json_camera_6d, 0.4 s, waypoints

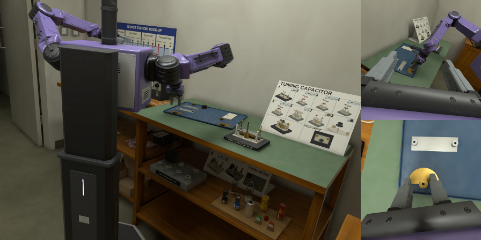R -27 -103 1655, 2 73 69, 97 16 -20, 37. L -318 -457 1601, 93 33 -14, -24 30 -92, 94. Base. Camera 511, 9 -94 -32
{"right": {"position": [-0.027, -0.103, 1.655], "rotation": [0.255, -0.668, 0.699, 0.967, 0.160, -0.200], "gripper": 0.037}, "left": {"position": [-0.318, -0.457, 1.601], "rotation": [0.267, -0.894, -0.359, -0.244, 0.297, -0.923], "gripper": 0.094}, "base": [0.000, 0.000, 0.000]}

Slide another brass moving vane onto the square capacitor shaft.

{"right": {"position": [-0.028, -0.071, 1.666], "rotation": [0.267, -0.668, 0.695, 0.963, 0.162, -0.214], "gripper": 0.037}, "left": {"position": [-0.318, -0.457, 1.601], "rotation": [0.267, -0.894, -0.359, -0.244, 0.298, -0.923], "gripper": 0.094}, "base": [0.000, 0.000, 0.000]}
